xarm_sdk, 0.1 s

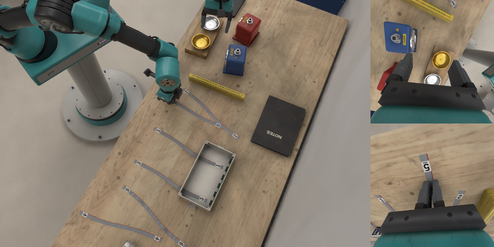R 616 142 12, -1 0 -100, -42 91 0, 8. L 552 415 173, 24 -32 -91, -79 -61 1, 80. Camera 1109 -176 1144, -30 24 -92, 63 78 0
right.set_servo_cartesian([616.1, 142.1, 12.1, 179.9, -0.4, -155.4])
right.set_gripper_position(68)
left.set_servo_cartesian([551.7, 414.9, 172.8, 179.5, -23.9, -52.1])
left.set_gripper_position(723)

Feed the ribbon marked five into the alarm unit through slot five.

right.set_servo_cartesian([615.9, 142.2, 11.3, 179.8, -0.6, -155.4])
right.set_gripper_position(41)
left.set_servo_cartesian([551.8, 414.9, 172.8, 179.5, -23.9, -52.1])
